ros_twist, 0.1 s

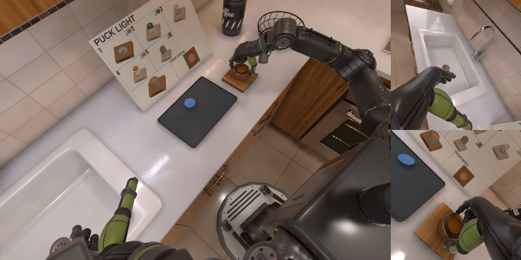R 542 -213 55, -1 -1 -100, 93 36 -1, 45, tips 15 6 124, 15 88 125, 7 44 74, -9 40 66, -21 40 59. L 304 375 351, 80 -19 -56, -1 -95 32, 96, tips 15 12 123, 21 -106 124, 4 -106 125, -13 -107 122, -28 -104 102. Base. Camera 183 267 684, 38 -24 -90, -62 -78 -5

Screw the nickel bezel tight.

right_twist: {linear: {x: -0.002, y: 0.001, z: -0.006}, angular: {x: 0.04, y: 0.02, z: 1.79}}
right_gripper: {position: 0.045}
right_thumb: {thumb_x: 0.000, thumb_y: 0.000, thumb_z: 0.000}
right_index: {index_x: 0.000, index_y: 0.000, index_z: 0.000}
right_middle: {middle_x: 0.000, middle_y: 0.000, middle_z: 0.000}
right_ring: {ring_x: 0.000, ring_y: 0.000, ring_z: 0.000}
right_little: {little_x: 0.000, little_y: 0.000, little_z: 0.000}
left_twist: {linear: {x: 0.000, y: 0.000, z: 0.000}, angular: {x: 0.00, y: 0.00, z: 0.00}}
left_gripper: {position: 0.096}
left_thumb: {thumb_x: 0.000, thumb_y: 0.000, thumb_z: 0.000}
left_index: {index_x: 0.000, index_y: 0.000, index_z: 0.000}
left_middle: {middle_x: 0.000, middle_y: 0.000, middle_z: 0.000}
left_ring: {ring_x: 0.000, ring_y: 0.000, ring_z: 0.000}
left_little: {little_x: 0.000, little_y: 0.000, little_z: 0.000}
cmd_vel: {linear: {x: 0.000, y: 0.000}, angular: {z: 0.00}}
